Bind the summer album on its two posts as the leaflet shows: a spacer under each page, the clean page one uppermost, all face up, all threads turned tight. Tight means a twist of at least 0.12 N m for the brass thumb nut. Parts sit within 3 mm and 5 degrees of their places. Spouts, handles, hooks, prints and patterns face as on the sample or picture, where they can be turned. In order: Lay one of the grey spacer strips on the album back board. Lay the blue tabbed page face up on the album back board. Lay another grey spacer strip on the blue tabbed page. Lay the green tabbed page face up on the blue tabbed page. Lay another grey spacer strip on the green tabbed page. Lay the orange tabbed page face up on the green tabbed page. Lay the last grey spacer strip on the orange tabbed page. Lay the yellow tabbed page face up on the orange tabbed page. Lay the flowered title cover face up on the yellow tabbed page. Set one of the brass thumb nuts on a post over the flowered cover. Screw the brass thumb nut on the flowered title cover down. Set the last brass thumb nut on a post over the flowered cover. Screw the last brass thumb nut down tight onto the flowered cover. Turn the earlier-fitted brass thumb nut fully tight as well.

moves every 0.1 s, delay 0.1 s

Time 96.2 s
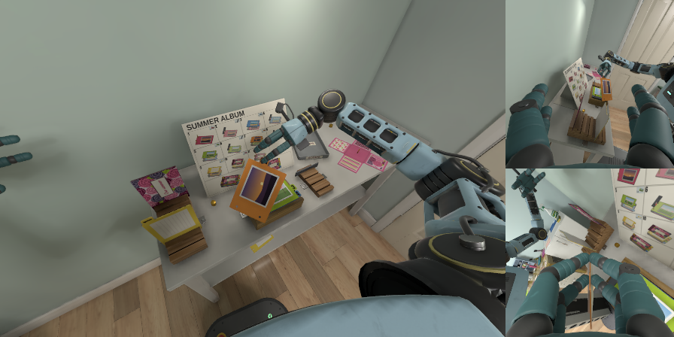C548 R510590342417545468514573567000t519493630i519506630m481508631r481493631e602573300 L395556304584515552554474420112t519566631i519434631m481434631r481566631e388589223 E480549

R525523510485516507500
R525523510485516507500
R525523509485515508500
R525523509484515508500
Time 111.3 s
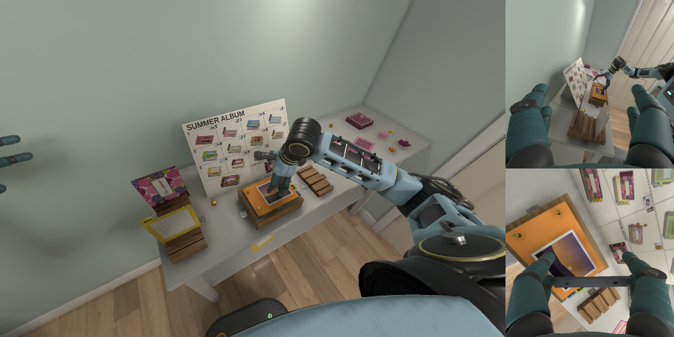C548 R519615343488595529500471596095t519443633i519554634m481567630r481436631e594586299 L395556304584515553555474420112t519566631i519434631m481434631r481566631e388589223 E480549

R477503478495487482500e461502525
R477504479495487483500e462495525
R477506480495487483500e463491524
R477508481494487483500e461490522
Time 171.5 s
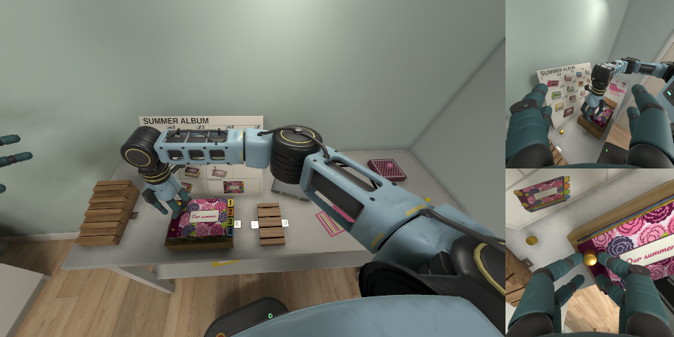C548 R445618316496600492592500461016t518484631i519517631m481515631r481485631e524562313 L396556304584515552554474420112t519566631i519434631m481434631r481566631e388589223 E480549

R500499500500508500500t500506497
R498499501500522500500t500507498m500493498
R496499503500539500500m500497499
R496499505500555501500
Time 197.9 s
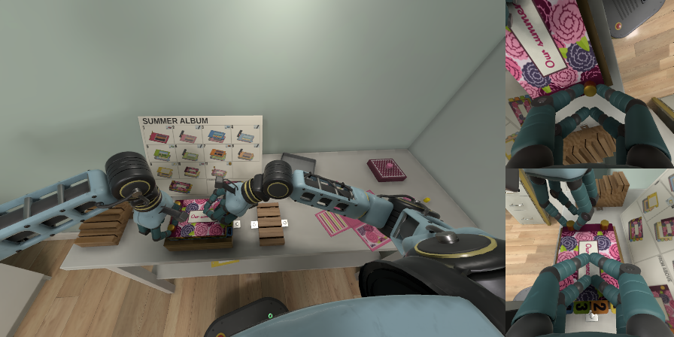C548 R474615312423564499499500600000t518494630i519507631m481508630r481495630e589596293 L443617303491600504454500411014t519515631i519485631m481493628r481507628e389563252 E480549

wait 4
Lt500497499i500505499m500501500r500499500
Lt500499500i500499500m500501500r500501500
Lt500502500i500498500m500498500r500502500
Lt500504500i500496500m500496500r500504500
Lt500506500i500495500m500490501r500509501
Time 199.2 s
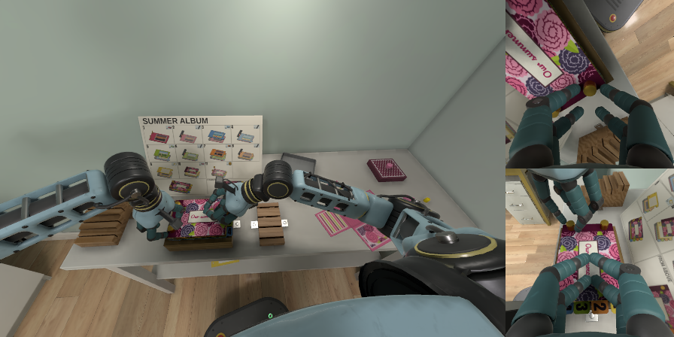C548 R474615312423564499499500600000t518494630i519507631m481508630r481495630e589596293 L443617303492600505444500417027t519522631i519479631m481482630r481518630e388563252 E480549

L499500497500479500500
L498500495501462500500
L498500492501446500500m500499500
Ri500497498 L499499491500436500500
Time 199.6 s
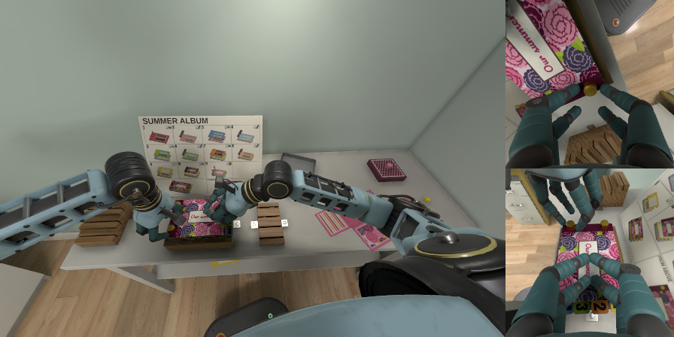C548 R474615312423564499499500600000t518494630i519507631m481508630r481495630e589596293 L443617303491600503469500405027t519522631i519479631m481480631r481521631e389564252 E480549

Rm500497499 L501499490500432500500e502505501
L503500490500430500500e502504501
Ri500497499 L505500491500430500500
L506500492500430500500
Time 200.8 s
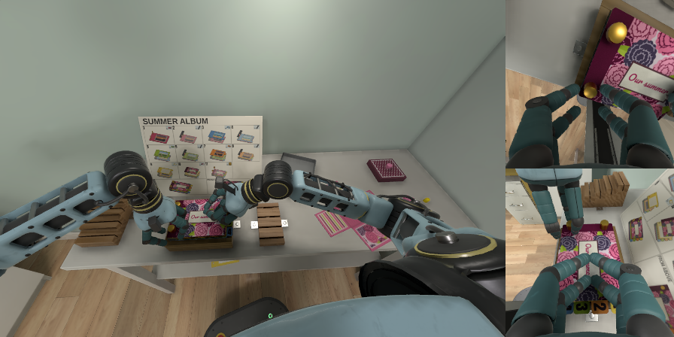C548 R474615312423564499499500600000t518494630i519507630m481508630r481495630e589596293 L449618298505600492582500558027t519522631i519479631m481479631r481521631e390572251 E480549

L505500507500430500500
L503500508500430500500
Ri500496499 L502500508500430500500
L500500508500430500500
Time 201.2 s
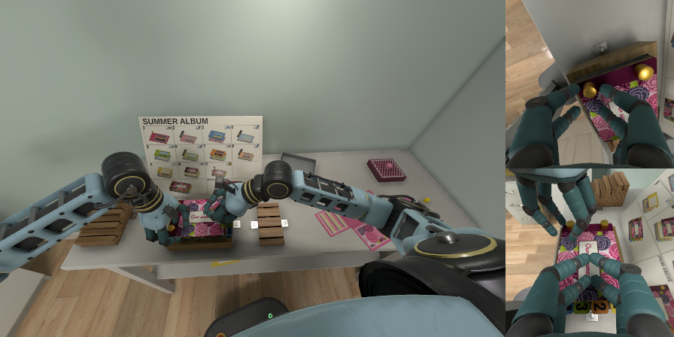C548 R474615312423564499499500600000t518494630i519507630m481508630r481495630e589596293 L451618301509600499512500599027t519522631i519479631m481479631r481521631e390574250 E480549

L498499508501430500500
L496500507500430500500
L494499506500430500500
L493500505500430500500
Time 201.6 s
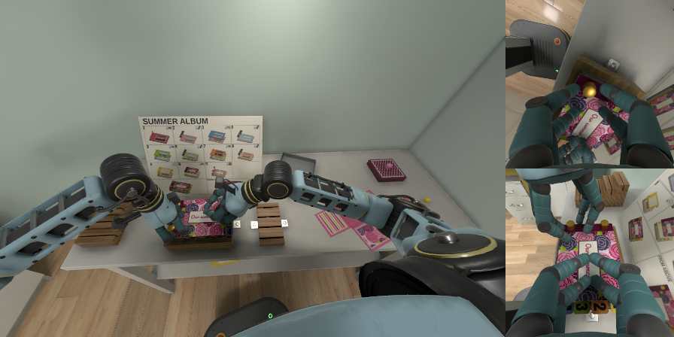C548 R474615312423564499499500600000t518494630i519507631m481508630r481495630e589596293 L450618304507600506434500575027t519522631i519479631m481479631r481521631e391577249 E480549

L492500504501430500500
L492500502501435500500
L493500500500443500500
L495499499500459500500t500495500i500505500m500505500r500495500
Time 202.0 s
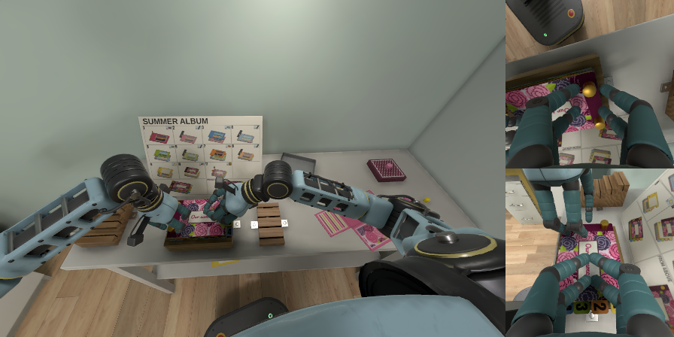C548 R474615312423564499499500600000t518494630i519507631m481508630r481495630e589596293 L447618305500599510400500504027t519522631i519479631m481479631r481521631e392579249 E480549

L498500499500477500500
L499499499t500495500i500505500m500505500
Lt500496500i500505500m500505500r500496500
Lt500497499i500505498m500505498r500495499
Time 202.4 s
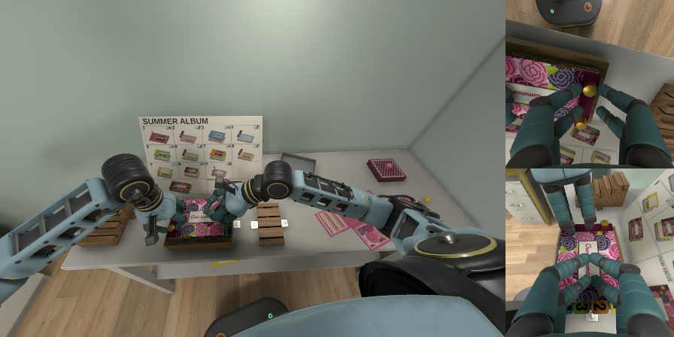C548 R474615312423564499499500600000t518494630i519507631m481508630r481495630e589596293 L446618305498600509403500475018t519517631i519483631m481483631r481517631e393580249 E480549

Lt500494498i500510496m500510496r500491497
L501500499500508500500i500510496r500492497
L503500499500521500500t500494498i500510497m500507498r500493498
L505499499500539500500t500494498
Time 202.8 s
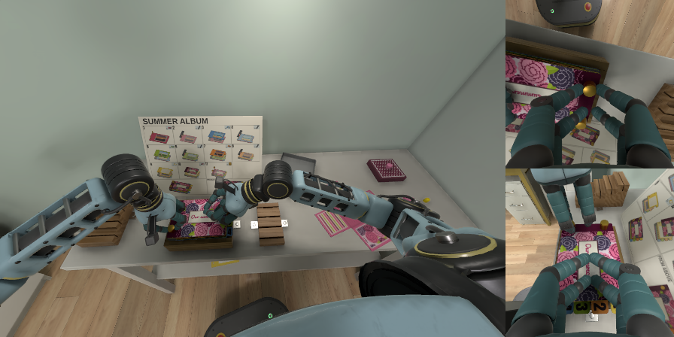C548 R474615312423564499499500600000t518494630i519507631m481508630r481495630e589596293 L446618305498600510403500477014t519515631i519485631m481492628r481509629e393580249 E480549

L507499498500555500500
Ri500497498 L508499497500565500500i500510496
L508500495500569500500
L507500493500571500500
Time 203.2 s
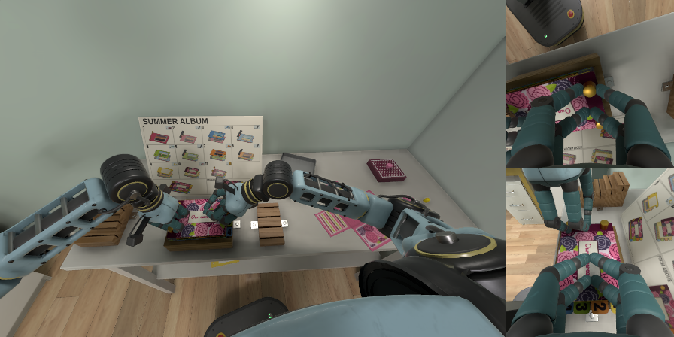C548 R474615312423564499499500600000t518494630i519507631m481508630r481495630e589596293 L448618305503600509406500533014t519514631i519485631m481493628r481507629e391578249 E480549

L506500491500571500500
L504499491500571500500
L502499490500571500500
L500499490500571501500
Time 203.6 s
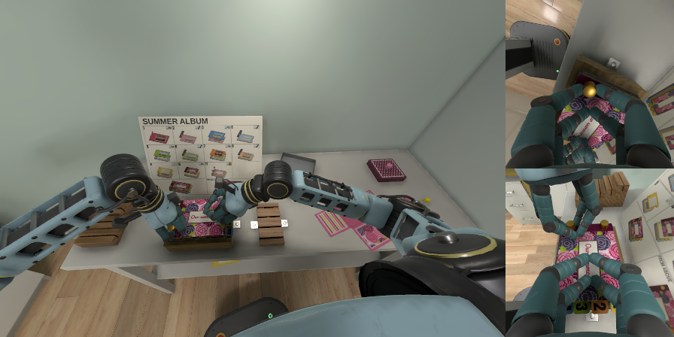C548 R474615312423564499499500600000t518494630i519507630m481508630r481495630e589596293 L451618302509600503472500596013t519514631i519485631m481493628r481507629e390575249 E480549

L498499490500571501500
L496500490500571500500
L494499491500571500500
L492500493500571500500
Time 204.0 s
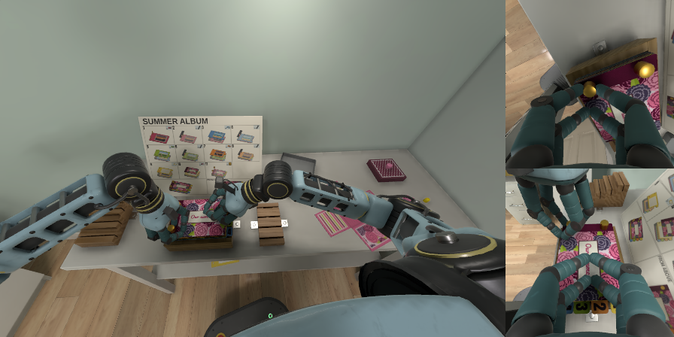C548 R474615312423564499499500600000t518494630i519507630m481508630r481495630e589596293 L450618299508600495554500584013t519514631i519485631m481493628r481507629e390573250 E480549

L491499494500571501500
L490499496500571501500
L490499498500571501500
L490499501500571500500
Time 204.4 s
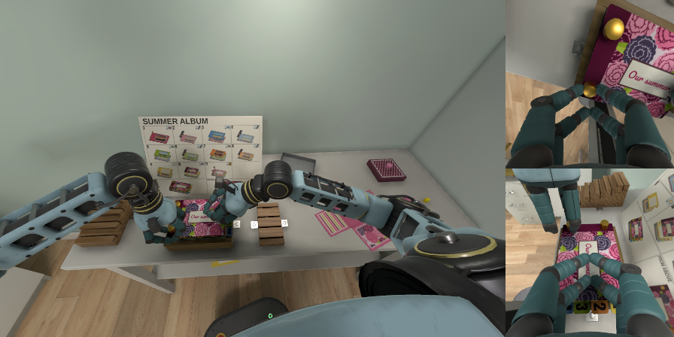C548 R474615312423564499499500600000t518494630i519507630m481508630r481495630e589596293 L447618297501600491599500515013t519515631i519485631m481493628r481507629e390570251 E480549

L490499503499571500500
L491499504500571500500
L493500505500571500500
L494500507500571500500
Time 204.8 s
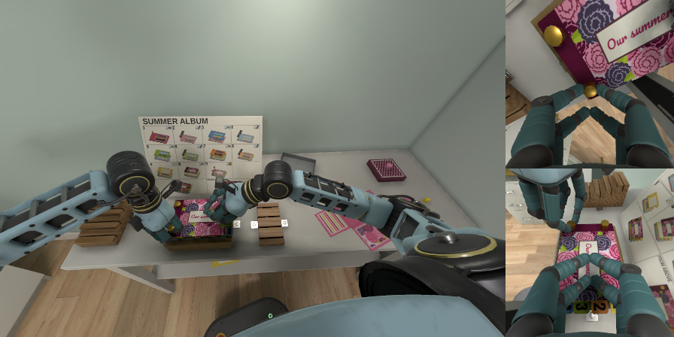C548 R474615312423564499499500600000t518494630i519507630m481508630r481495630e589596293 L444618298494600493576500435013t519515631i519485631m481493628r481507629e389567252 E480549

L496499508500571501500
L498499508500571501500
L500499509500571500500
L502500508500566500500
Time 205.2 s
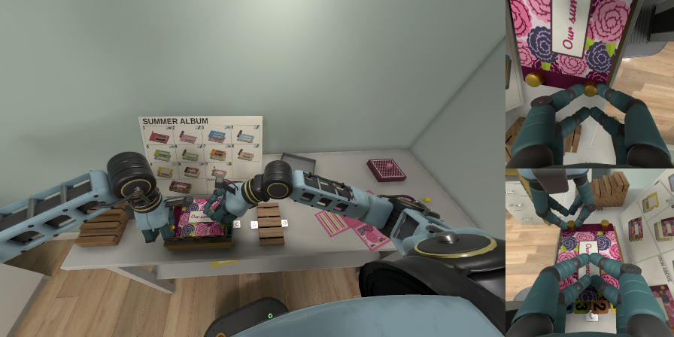C548 R474615312423564499499500600000t518494630i519507630m481508630r481495630e589596293 L442618301490599500501500400013t519515631i519485631m481493628r481507629e389565253 E480549

L503500506500557500500
L503499504500541500500
L502499501500523500500
hold
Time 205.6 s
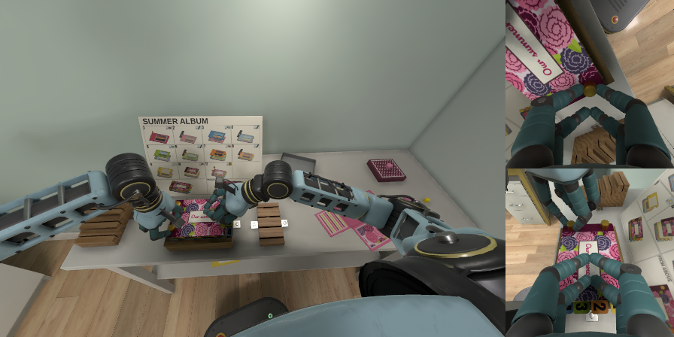C548 R474615312423564499499500600000t518494630i519507630m481508630r481495630e589596293 L443618304492600505445500417013t519515631i519485631m481493628r481507629e388563252 E480549

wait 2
Lt500495498i500507498m500501499r500499499
Lt500498500i500502500m500501500
Lt500501500i500499500m500499500r500501500
Lt500503500i500497500m500497500r500503500
L500500500t500505499i500495499m500494500r500505500
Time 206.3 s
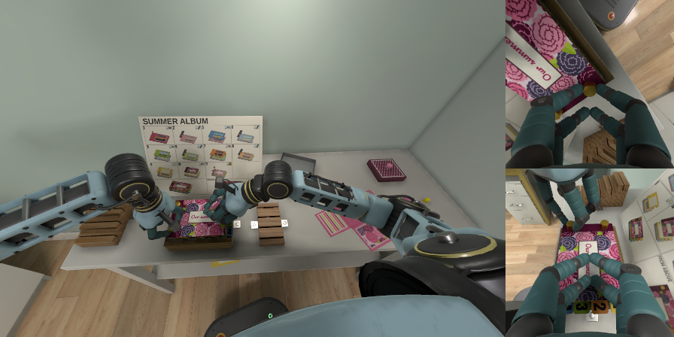C548 R474615312423564499499500600000t518494630i519507630m481508630r481495630e589596293 L443618304492600506439500421016t519516631i519484631m481493628r481508629e388563252 E480549

Lt500506500i500494500m500489502r500510502
Lt500504500i500496500m500489502r500510502
Lr500508502
L500500499500498500500m500495501r500505501
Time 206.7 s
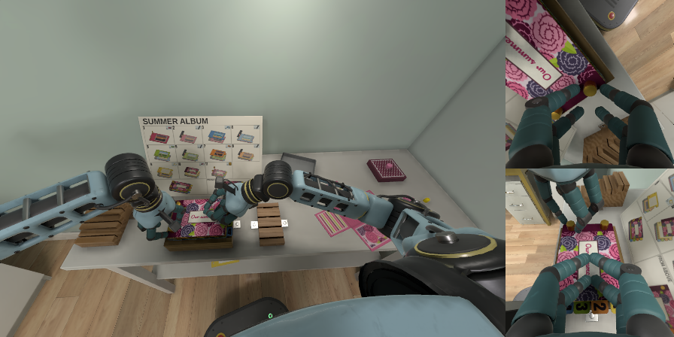C548 R474615312423564499499500600000t518494630i519507630m481508630r481495630e589596293 L443618304492600506439500421027t519522631i519479631m481482630r481518630e388563252 E480549

L499500497500486500500
L498499495500470500500
L498499493500451500500r500501500
L498500491500438500500
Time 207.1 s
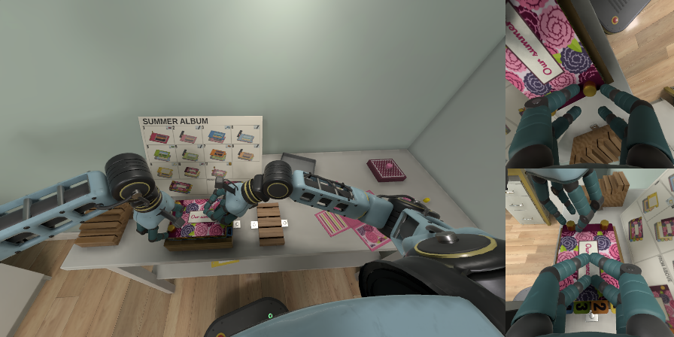C548 R474615312423564499499500600000t518494630i519507630m481508630r481495630e589596293 L443618303491600504457500410027t519522631i519478631m481479631r481521631e388563252 E480549

L500500490500430500500
L502500490500427500500e501503501
L504499490500427500500e502504501
L505499491500427500500
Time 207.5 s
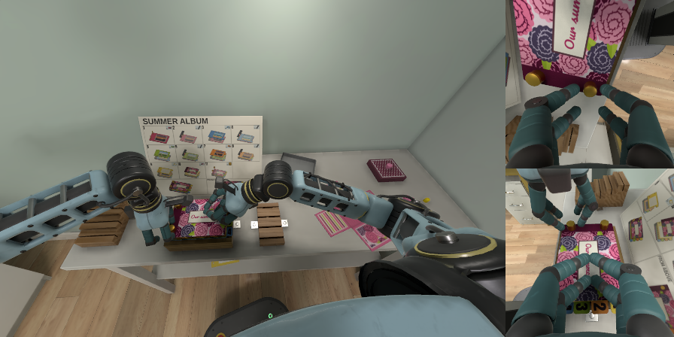C548 R474615312423564499499500600000t518494630i519507630m481508630r481495630e589596293 L443618299492600496546500411027t519522631i519478631m481479631r481521631e389565253 E480549

L507500492500427500500
Ri500496499 L508500494500426501500
L509500496500426500500
L510500498500427500500
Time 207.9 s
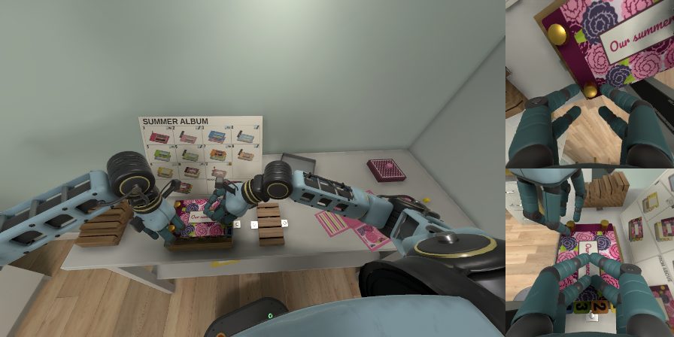C548 R474616312423564499499500600000t518494630i519507630m481508630r481495630e589596293 L446618297498600491598500480027t519522631i519478631m481479631r481521631e390569252 E480549

L510500500501427500500
L509500502500427500500
L508499504500427500500
L507499506500427500500
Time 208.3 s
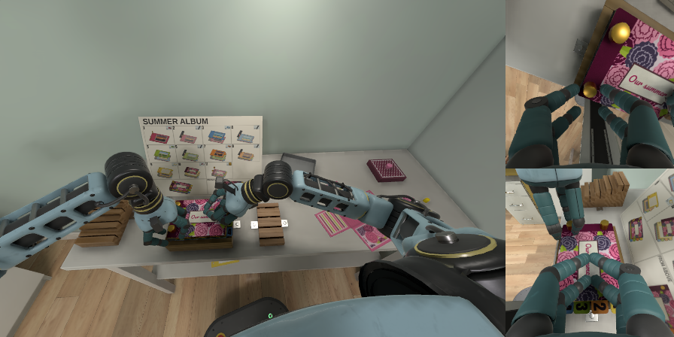C548 R474616312423564499499500600000t518494630i519507631m481508630r481495630e589596293 L449618298505600492585500553027t519522631i519478631m481479631r481521631e390571251 E480549

L506499508500427500500
L504500508500426500500
L502500509500426500500
L500500509500427500500
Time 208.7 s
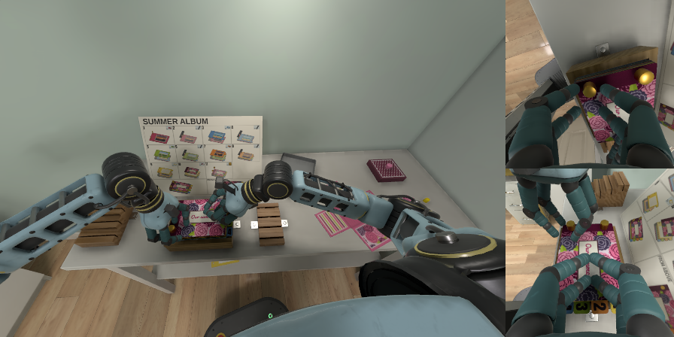C548 R474616312423564499499500600000t518494630i519507631m481508630r481495630e589596293 L451618301509600499513500599027t519522631i519478631m481479631r481521631e390573250 E480549

L497499509501427500500
L496500507501429500500
L495499505501436500500
L496500504500448500500t500496500i500505500m500504500r500496500
